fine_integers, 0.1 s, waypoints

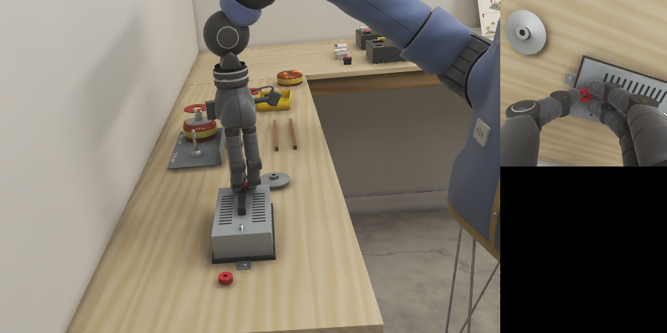R 659 5 74, 0 0 -100, -7 100 0, 8, tips 0 -16 176, 15 14 178, -15 14 177. Camera 746 914 494, -10 -91 -40, -98 15 -9
65912,452,7415,1048,-31386,-41,784,0,-1623,17592,1517,1444,17752,-1517,1378,17729

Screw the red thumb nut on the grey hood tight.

65519,566,7260,-8533,-30090,-57,0,0,-914,17289,1517,780,17501,-1517,932,17610
